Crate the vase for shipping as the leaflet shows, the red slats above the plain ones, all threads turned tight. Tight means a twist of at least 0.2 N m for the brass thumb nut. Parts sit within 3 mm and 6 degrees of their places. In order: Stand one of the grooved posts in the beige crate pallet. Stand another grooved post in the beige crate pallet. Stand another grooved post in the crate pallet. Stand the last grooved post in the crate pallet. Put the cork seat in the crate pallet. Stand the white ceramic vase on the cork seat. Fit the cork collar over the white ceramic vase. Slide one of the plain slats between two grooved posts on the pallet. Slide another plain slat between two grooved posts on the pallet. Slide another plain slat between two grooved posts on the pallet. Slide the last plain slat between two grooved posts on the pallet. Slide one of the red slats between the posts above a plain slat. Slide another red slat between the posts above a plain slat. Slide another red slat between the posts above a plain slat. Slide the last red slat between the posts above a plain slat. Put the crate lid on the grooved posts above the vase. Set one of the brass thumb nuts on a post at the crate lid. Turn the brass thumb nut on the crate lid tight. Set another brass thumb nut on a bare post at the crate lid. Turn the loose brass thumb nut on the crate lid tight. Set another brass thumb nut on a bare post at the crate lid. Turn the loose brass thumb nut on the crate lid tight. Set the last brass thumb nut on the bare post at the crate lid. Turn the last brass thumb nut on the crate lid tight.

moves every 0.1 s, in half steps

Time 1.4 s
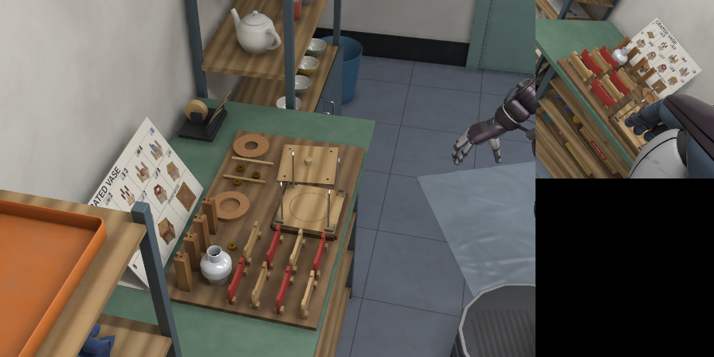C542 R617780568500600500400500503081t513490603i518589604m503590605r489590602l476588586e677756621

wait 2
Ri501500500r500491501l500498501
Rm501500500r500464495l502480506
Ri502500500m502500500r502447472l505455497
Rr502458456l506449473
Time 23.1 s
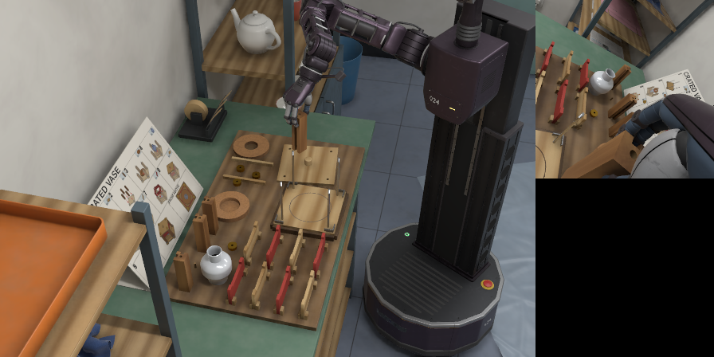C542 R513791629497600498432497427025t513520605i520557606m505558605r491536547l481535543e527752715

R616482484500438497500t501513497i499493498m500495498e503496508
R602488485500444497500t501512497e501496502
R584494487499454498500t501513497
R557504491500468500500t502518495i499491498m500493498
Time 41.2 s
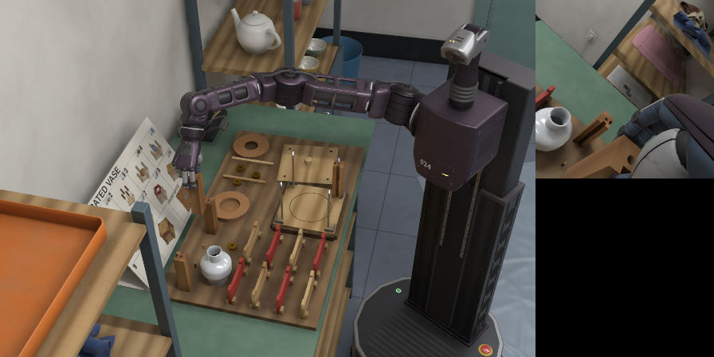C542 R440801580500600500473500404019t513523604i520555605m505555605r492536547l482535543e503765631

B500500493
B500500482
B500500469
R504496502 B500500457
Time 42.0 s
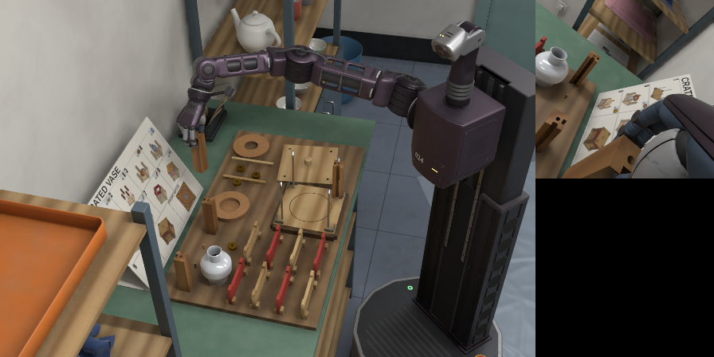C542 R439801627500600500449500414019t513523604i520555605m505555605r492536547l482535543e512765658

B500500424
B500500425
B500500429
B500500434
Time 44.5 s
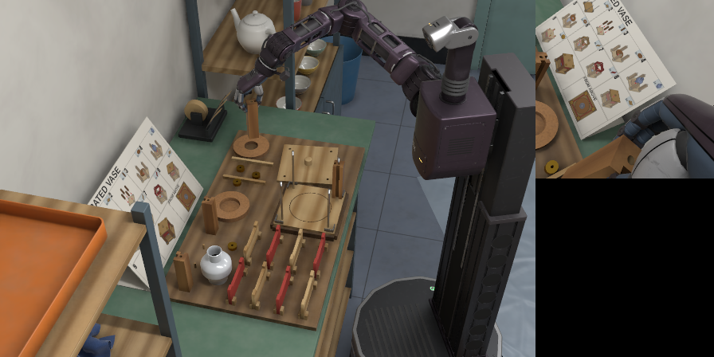C542 R476796650500600500402500479019t512523604i520555605m505555605r492536547l482535543e549752701

R543486394499530498500
R543486394499530498500
R541486395499530498500
R543486394500530500500e470446411
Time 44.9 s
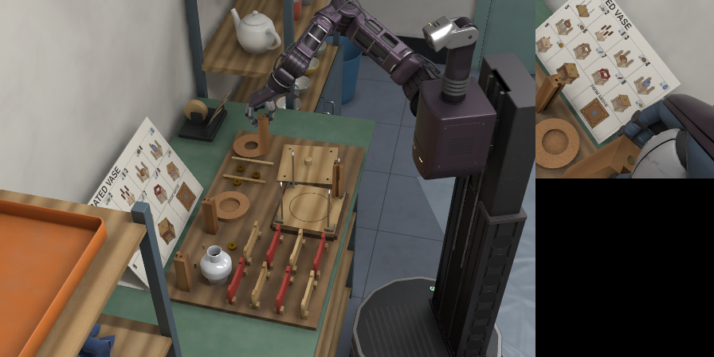C542 R485793629501600500400501500019t512523604i520555605m505555605r492536547l482535543e542742687

R541486395500530500500e484430394
R541486398499528498500e499422384
R538488408499526498500e508432387
R533492425500520500500e511450404
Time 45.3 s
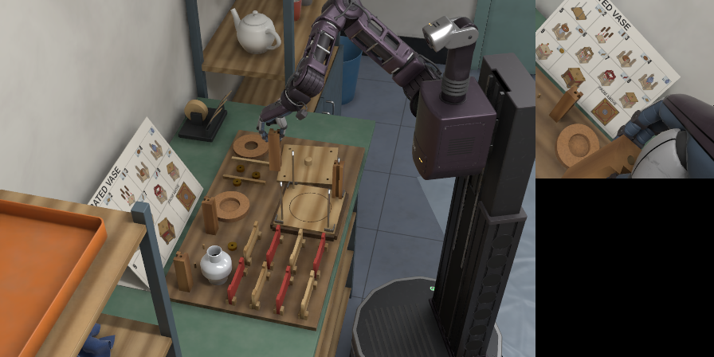C542 R493791608501600500402501520019t512523604i520555605m505555605r492536547l482535543e541728664

R524500447500516500500e508474431
R512510472
R505518489
R502514499
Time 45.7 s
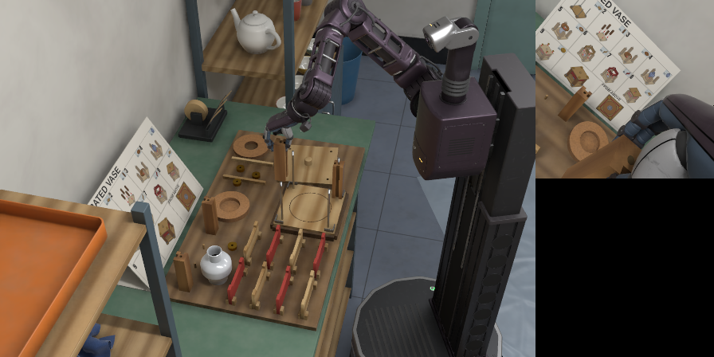C542 R496793601501600500404501527019t512523604i520555605m505555605r492536547l482535543e541725655

hold
hold
hold
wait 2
R500502497
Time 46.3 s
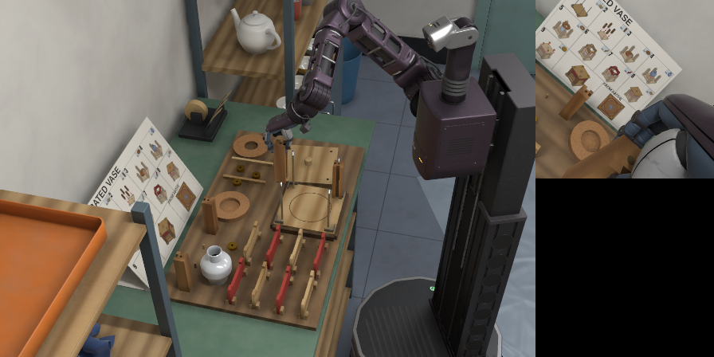C542 R495793601501600500404501527019t512523604i520555605m505555605r492536547l482535543e541725655

hold
hold
R502498499
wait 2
R502506499
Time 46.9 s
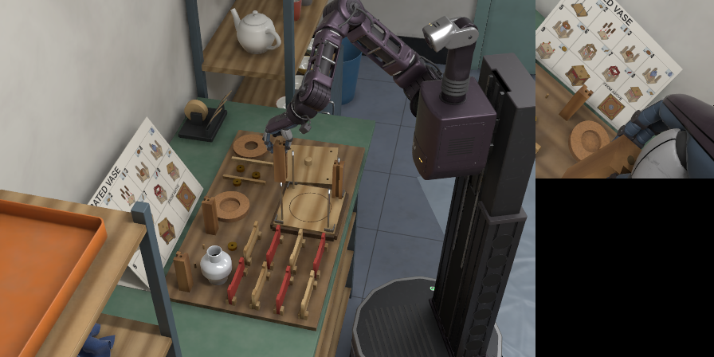C542 R495794601501600500404501527019t512523604i520555605m505555605r492536547l482535543e541725655

R502512499498500501500
R502516499
R502514499
hold
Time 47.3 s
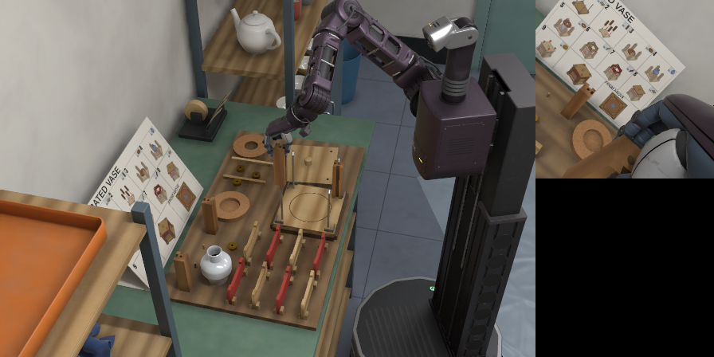C542 R495797601501600499404501527019t512523604i520555605m505555605r492536547l482535543e540727655

R502502496
hold
hold
hold
R494506495504500495500
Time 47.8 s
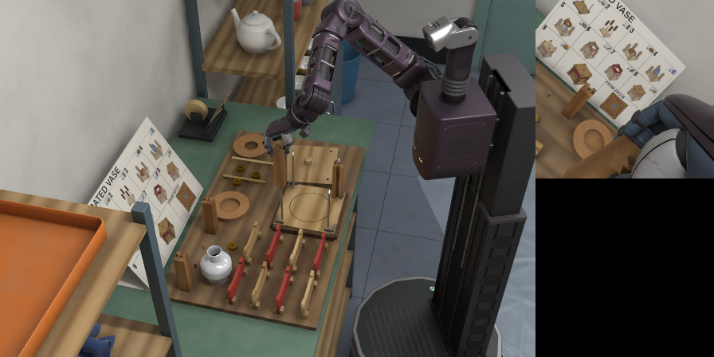C542 R495797601501600499404501527019t512523604i520555605m505555605r492536547l482535543e540727655

R486514490506500488500
R489518491
R497518495
R503512498
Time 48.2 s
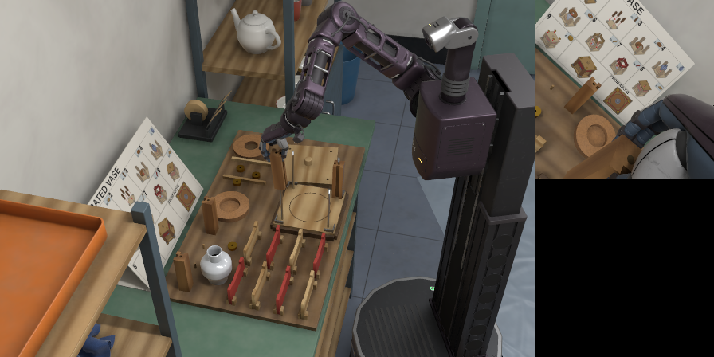C542 R493801600506600502404506527019t512523604i520555605m505555605r492536547l482535543e537730652

R504504499
hold
hold
hold
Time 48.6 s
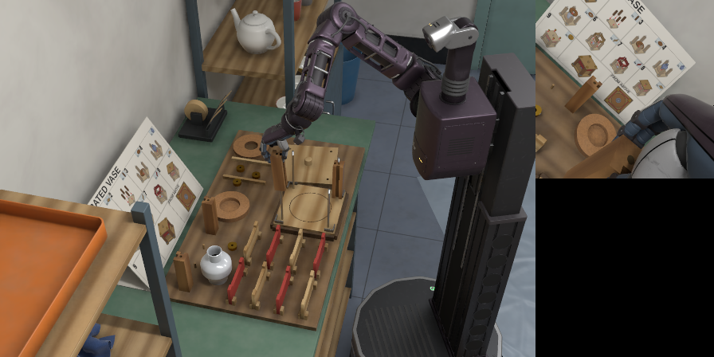C542 R493801600506600502404506527019t512523604i520555605m505555605r492536547l482535543e537730652

R508518501498500504500
R515536504496500508500e497502500
R513544505497500507500e495506496
R508542501499500506500e490512492
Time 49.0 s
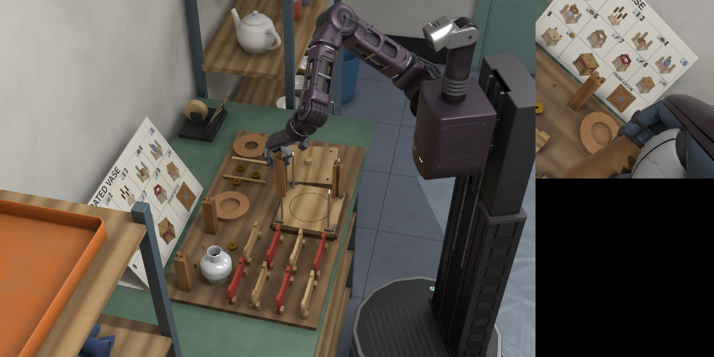C542 R495808601502600500404502527019t512523604i520555605m505555605r492536547l482535543e536731652

R507554500e483522490
R504564499
R504570499e467552499
R504568499e465558503
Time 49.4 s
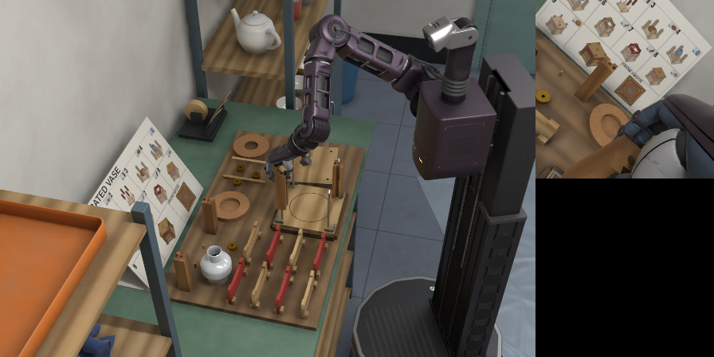C542 R495822601501600500404501527019t513523604i520555605m505555605r492536547l482535543e531738650

R504558499e474546498
R504546499e483532493
R503534498e488522494
R502524499e492516496
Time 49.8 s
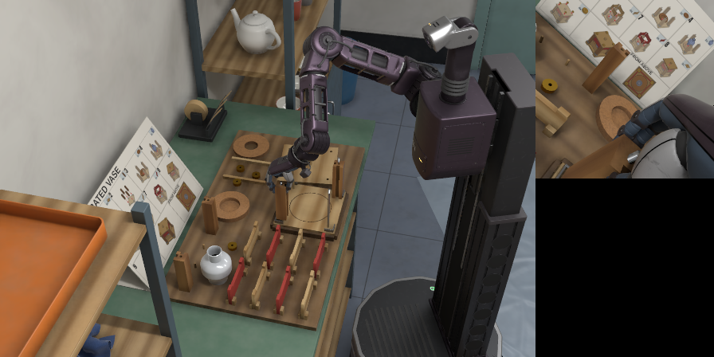C542 R495831601501600500404501527019t513523604i520555605m505555605r492536547l482535543e527745649

R499518498t499508498i498494499m501494498e492518499
R498512497e492518503
hold
hold
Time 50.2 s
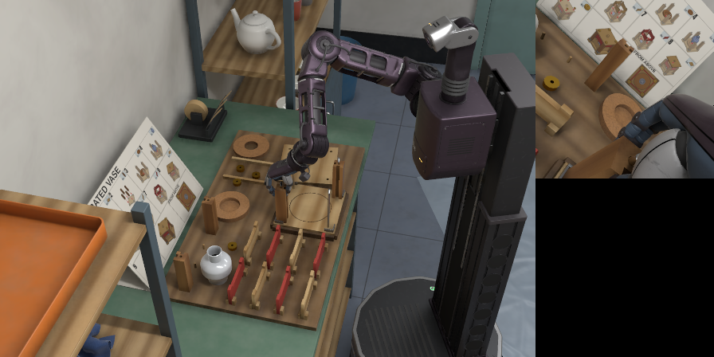C542 R495833601501600500404501527019t512523604i519554605m506555605r492536547l482535543e525749649

hold
R503500498t501505499i500498499m500497499
Rt501500500i500501500m499500500
Rt500498500i500502500m500502500
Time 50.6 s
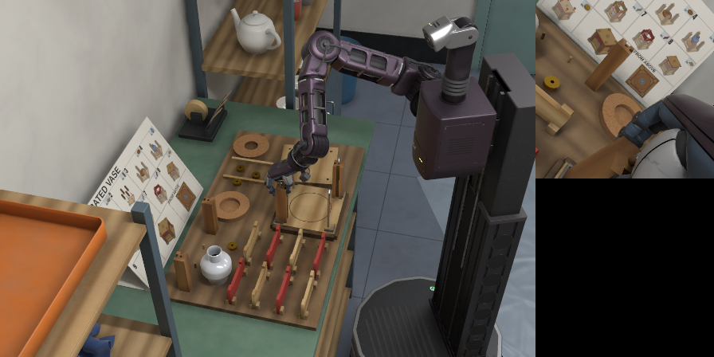C542 R495833601501600500404501527021t512522604i519555605m506555605r492536547l482535543e525749649

Rt500496500i500504500m500504500
Rt500490500i500511500m500511500r500500501l500500501
Rt501487500i500511500m500511500r500499504l501498502
Rt501487500i501508500r500499503l500499504
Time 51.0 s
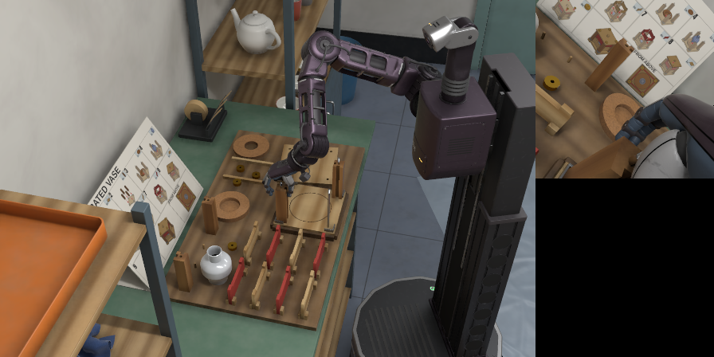C542 R495833601501600500404501527042t512511604i519566605m506566605r492535550l482533544e525749649

Rt501496500m499503500r500499505l500499503
Rt500501500r500500503
Rt500503500r500500503l500500501
R502488499l500500501
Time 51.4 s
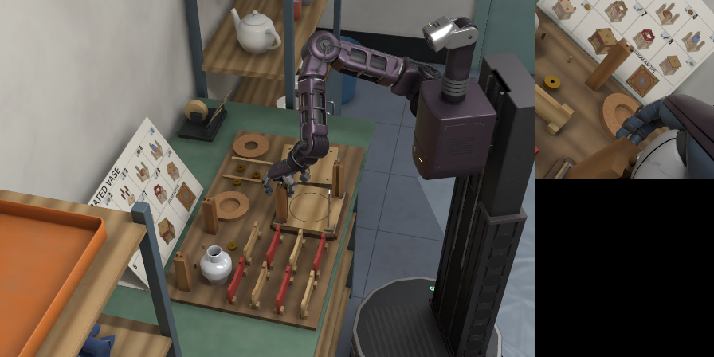C542 R495833601501600500404501527045t513510604i520568605m505568605r492535554l482533547e525749649

R502468499
R502444499r500499501l501500501
R502426499l501500501
R503426498501500502500l500500501
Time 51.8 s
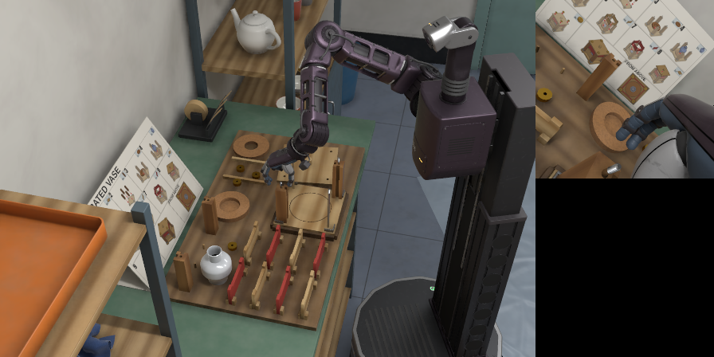C542 R495821601501600500404501527044t513511604i520568605m505568605r492534555l482533548e528743652

R503442498r500500501l500500502e522462507
R503462498501500502500
hold
hold
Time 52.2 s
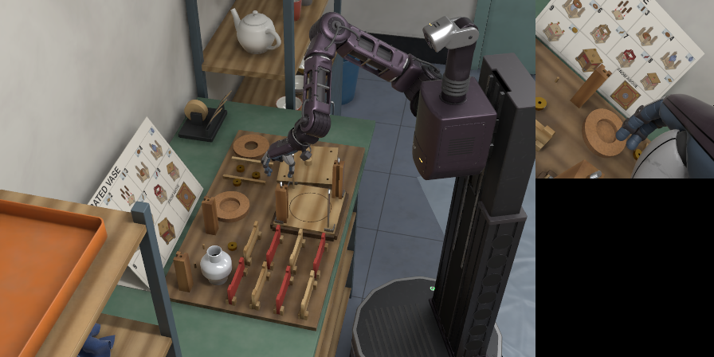C542 R495815601500600500404500527044t513511604i520568605m505568605r492534556l482533550e531738653

hold
R478504496
R451508496
R418516491
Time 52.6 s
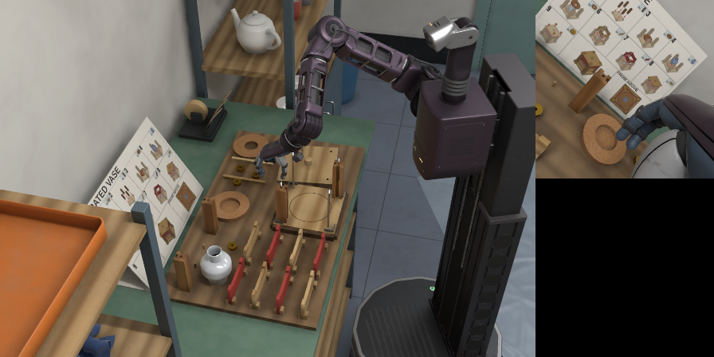C542 R488816601500600500404500527044t513511604i520568605m505568605r492534556l482533550e530740652

R397522489
R380524486
R375524485500500503500e466592475
R374524488
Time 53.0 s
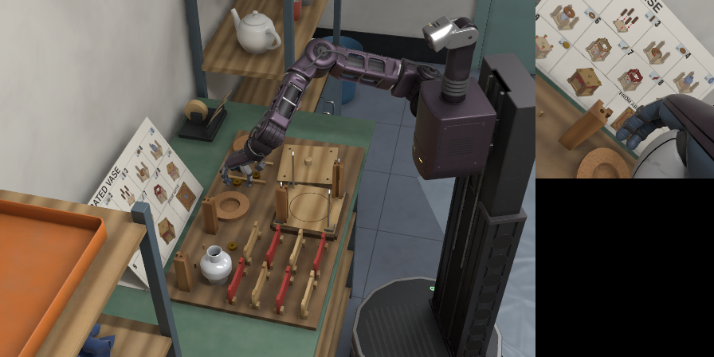C542 R463821598501600500404501527044t513511604i520568605m505568605r492534556l482533550e524753647

R382526492
R405522491
R433520491
R463522496
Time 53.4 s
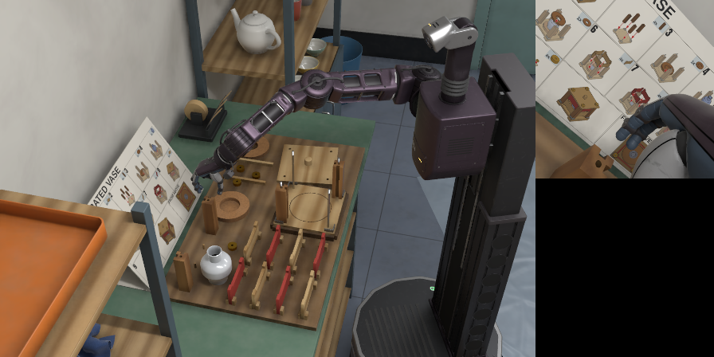C542 R445826597501600500404501527044t513511604i520568605m505568605r492534556l482533550e521770634

R486524498
R499516498
hold
hold
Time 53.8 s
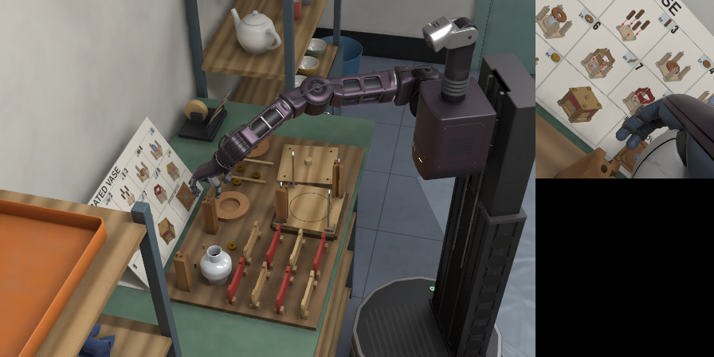C542 R444829597500600500404500527044t513511604i520568605m505568605r492534556l482533550e521773632

hold
R503514498
R505528497
R505536497
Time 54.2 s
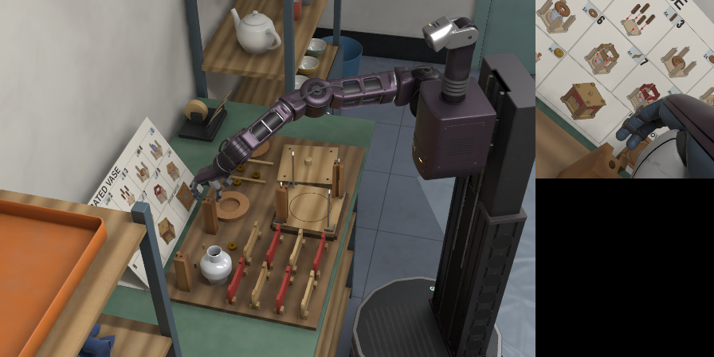C542 R444833597500600500404500527044t513511604i520568605m505568605r492534556l482533550e521775631

R502532496
R502530499
R502524499
R502514499
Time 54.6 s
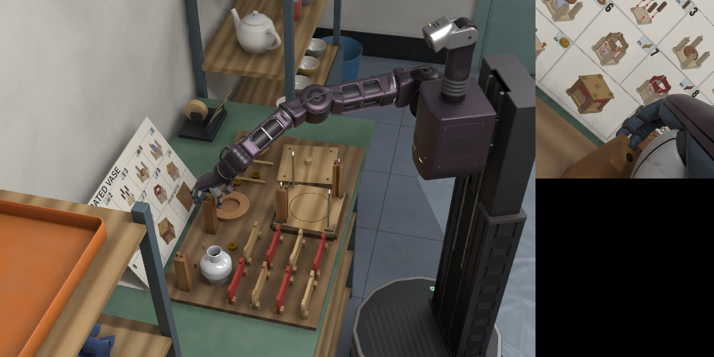C542 R444839597500600500404500527044t513511604i520568605m505568605r492534556l482533550e521779630

R503504498
hold
Rt500506500i500494500m500494500
Rt500503500i500498500m500498500
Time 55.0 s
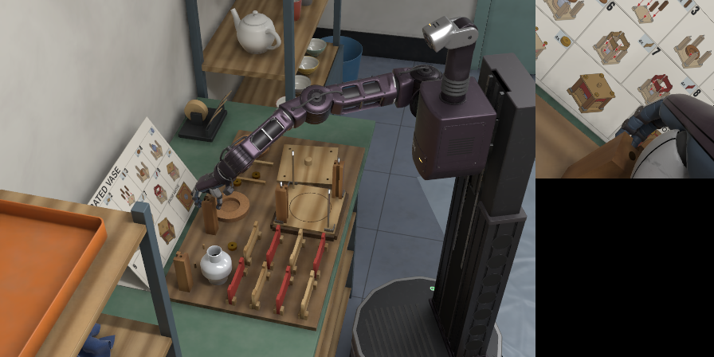C542 R444839597500600500404500527039t513513604i520565605m505565605r492534556l482533550e521780630

Rt501515498i499493499m500494499r500500498l500500499
Rt500504500i500495500m500495500r499500500l501500500
Rt500503500r500500501
Rt499497501i500501501m500496501r500500501
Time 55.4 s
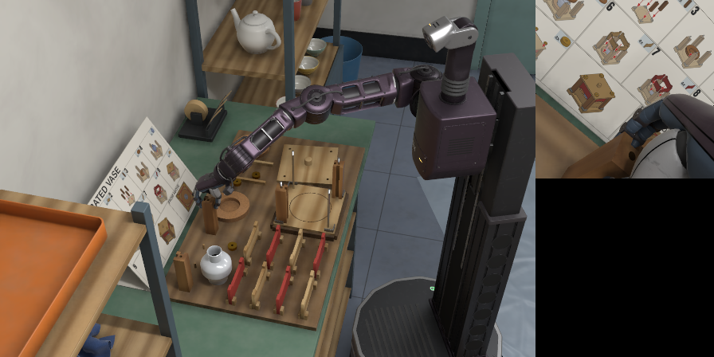C542 R444839597500600500404500527029t513519604i520560605m505560605r492534556l483533550e521780630

Rt500501500i500499500m500499500
Rt501515496i499492498m500494498r500500498l500500499
Rt503528490i499485496m500488495l500500498
Rt503532486i498483494m500484493r500500497
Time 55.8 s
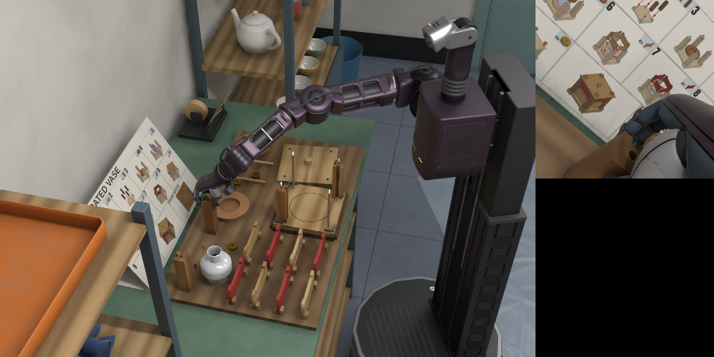C542 R444839597500600500404500527024t513522604i520559605m505559605r492534554l482533549e521780630

Rt503530487l500500498
Rt503531487i498482494m499483493r500500498l500500498
Rr500500498
Rt503530488i499483495r500500498l501500498
Rt503527490i498485496m499486495r500500498
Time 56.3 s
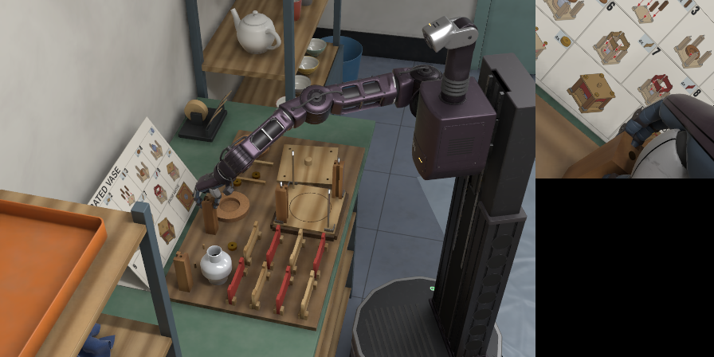C542 R444839597500600500404500527024t513521604i520558605m506558605r492534551l482533546e521780630

Rt502524491i498487496m499487495r500500498l500500498
Rt502522493i498488497m499489496r500500498l500500498
R502496499t502519495i499490498m499490497r500501498
R502482499t502518495m499491497l500501499
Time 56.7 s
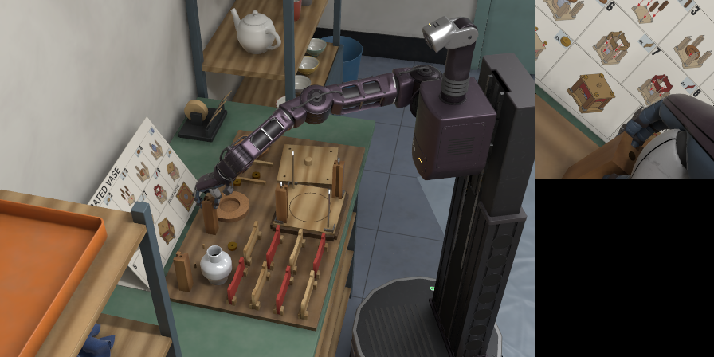C542 R444839597500600500404500527025t513521604i520558605m505558605r492534549l482533544e521780630

R503464498t502517495i499491498
R504444499t501516496i499492498m500492498r499501499e499458506
R503430500l500501499
R503418500t501519494i499490497m500491497
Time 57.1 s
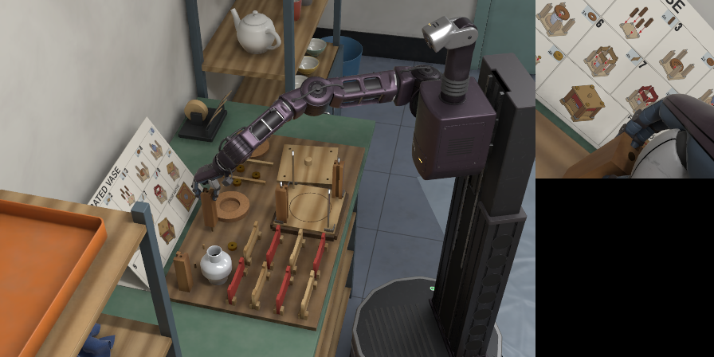C542 R444829597499600500404499527025t513520604i519558605m505558605r491535548l482534543e521772631

R503416500r500501499
R504432499
R503452498t502521493i499490497m499490496
R503476498t502522493i499489497m499489496
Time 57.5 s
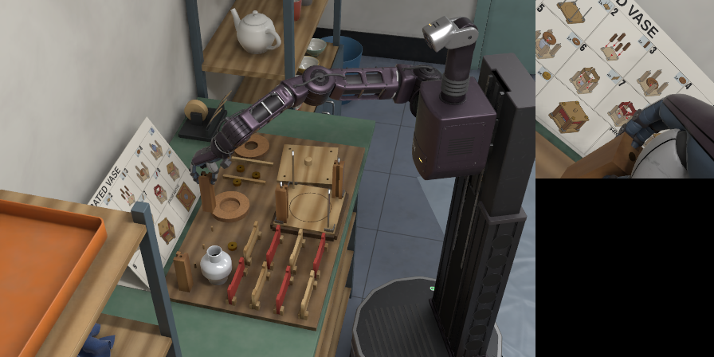C542 R445815597500600500404500527025t513521604i520558605m505558605r491536547l482535542e522765632

Rt502523493
R502498499t503524492i499488497
Rt502523492
Rt502522493i499489497
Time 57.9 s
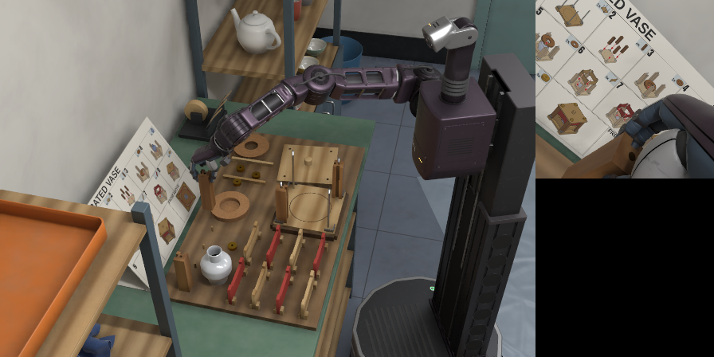C542 R444814597500600500404500527024t513521604i520558605m505558605r491536547l482535542e522765632

R503486498t502520493m500490496
R508466497t502520494i499490497m500491496
R525444497t502519494
R551432496
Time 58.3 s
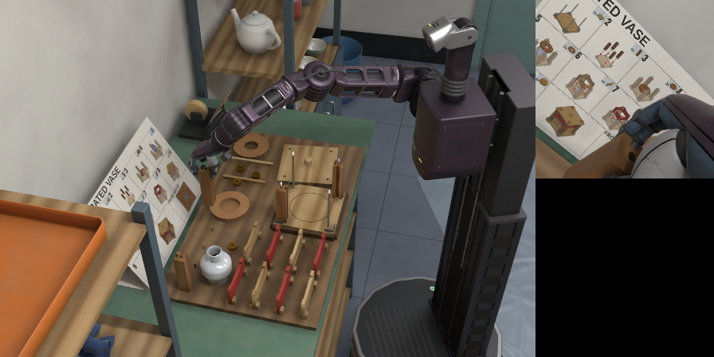C542 R446808597500600500404500527025t513521604i520558605m505558605r491536547l482535542e522761634

R578432496t502521494m499490497e516422555
R597446495t502523492i499489497m499489496e523422557
R610460493e530424550
R614472491e535426536
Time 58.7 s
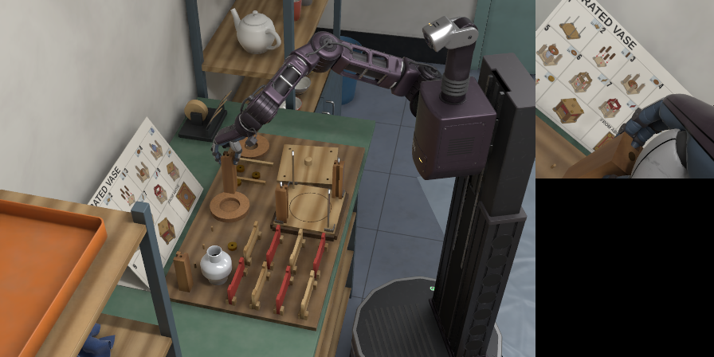C542 R464797596499600500404499527024t513521604i520558605m505558605r491536547l482535542e527745645

R616480492i498488497e542426525
R617484493500500497500e543430516
R617486493e549430507
R619488492e552434498
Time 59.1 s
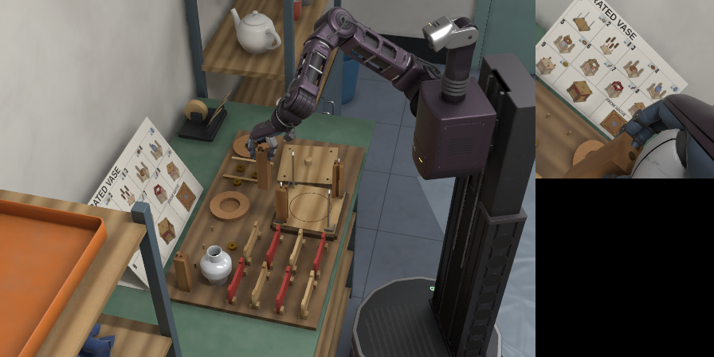C542 R488793594499600500404499527024t513521604i519558605m505558605r491536547l482535542e536730649

R618490490e549444497
R618488490500498497500t502521493m500490496e548452495
R616488492e558446486
R614490491e562448481
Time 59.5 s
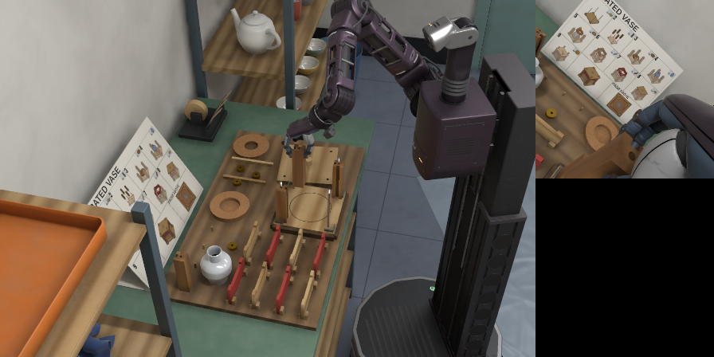C542 R511791593499600500403499526024t513521604i519558605m505558605r491536547l482535542e547719648

R602492492
R580496492
R551506496
R522518497
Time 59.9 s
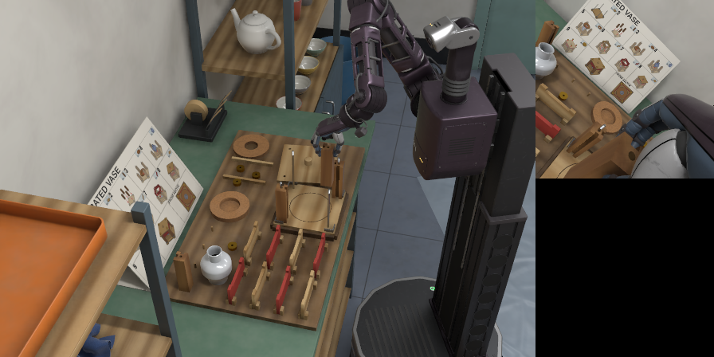C542 R528790592499600500403499526024t513521604i519558605m505558605r491536547l482535542e555713645

R508520497
hold
hold
R502500499
hold
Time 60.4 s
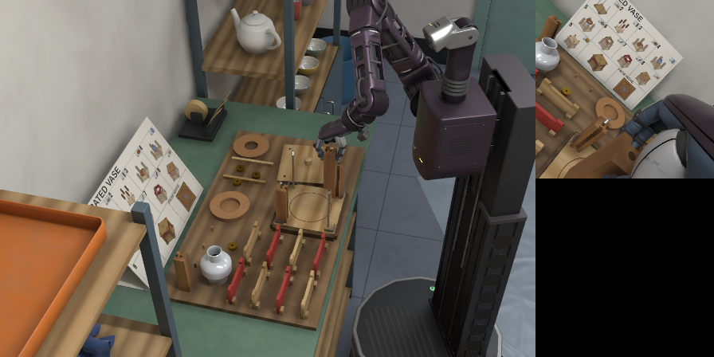C542 R529793592500600500403500526024t513521604i519558605m505558605r491536547l482535542e554713643

hold
Rt501521494i499489497m500490497
R500504497
R499512498497498502500
R500518500
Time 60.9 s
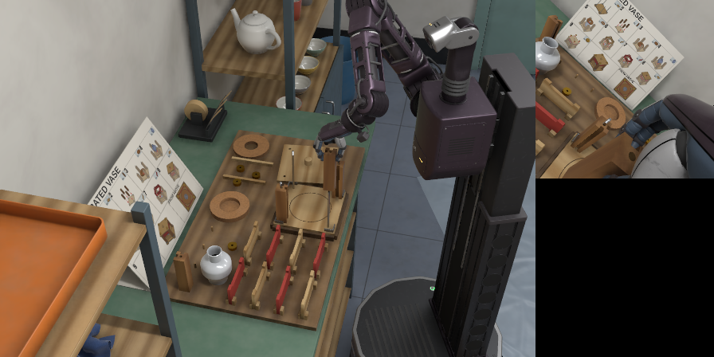C542 R529794592499600499403500525025t512521604i519558605m505558605r491536547l482535542e553714643

R500518500t501519494i499490497m500491497
R502512499t501518494
Rt501517495i500491498m500492497
Rt502520494i499490497m500491497
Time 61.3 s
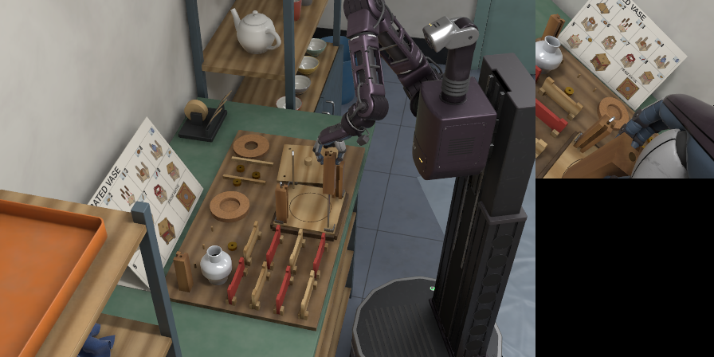C542 R529797592499600498403500525025t512520604i520558605m505558605r491536547l482535542e552715642

Rt502523493i499489497m499489496
hold
R500500497t503523492
R505506489505500504500
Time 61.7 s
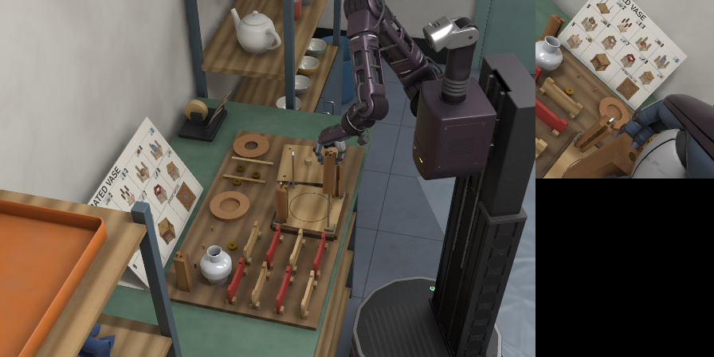C542 R529797592499600499403499525024t512521604i520558605m505558605r491536547l482535542e552715642

R508514484507500507500
R508518487506500505500
R505520494t502522493
hold
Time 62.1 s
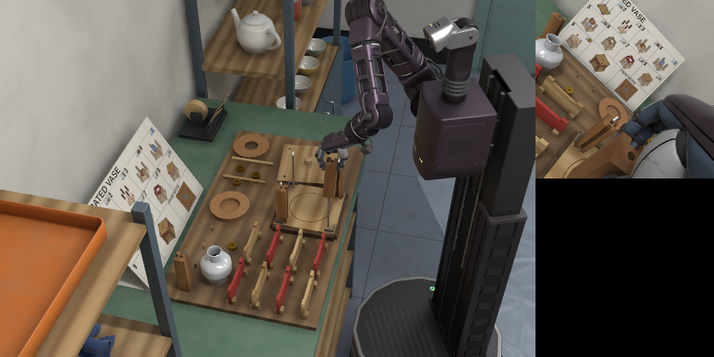C542 R530801590496600502403495525024t512521604i520558605m505558605r491536547l482535542e553715636

R500506500t502520494m500490497
hold
Rt502518494i499490497m500492497
Rt502518495i499491498
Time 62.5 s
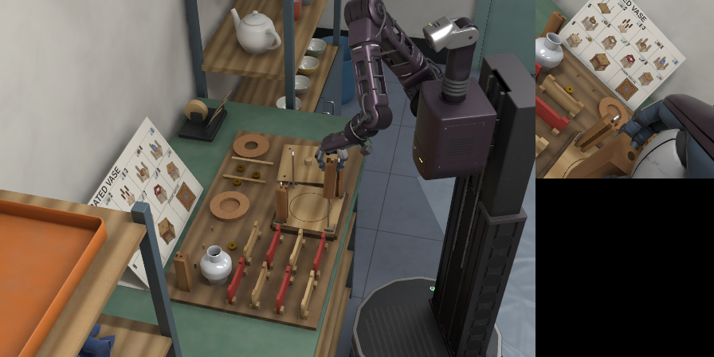C542 R529801590496600502403495525025t512521604i520558605m505558605r491536547l482535542e552716635

R501508502498500497500t502517495
R497528507495500496500t502520494i499490497m500491497e488508501
R495542511492500496500t502521493i499489497m500490497
R497544510495500496500t502522493
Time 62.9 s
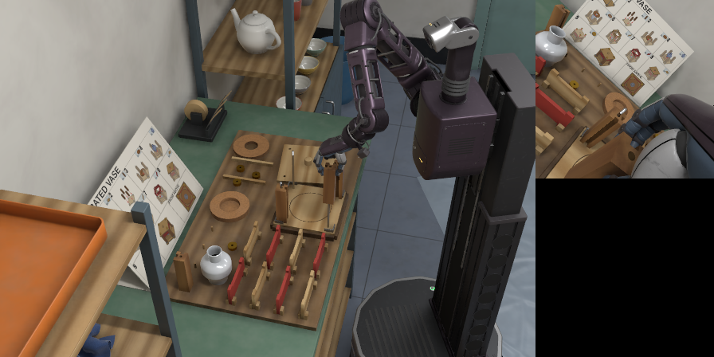C542 R529807591499600498403499525025t513521604i520558605m505558605r491536547l482535542e550717635

R499548506t503523493i498488497
R500558500499500498500m499489496e459542480
R500568500t503522493e448556478
R500570500t502520494i499489497m499490497e441568483
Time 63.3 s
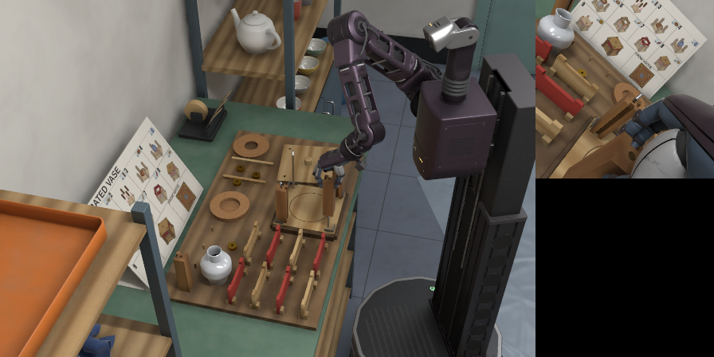C542 R529820592500600498403500525025t513521604i519558605m505558605r491536547l482535542e542725632

R500564500t502519494m500491497e443574489
R500552500t501519494e458562493
R502540499t501518495i499490497e473546492
R503528498m500492497e481534494
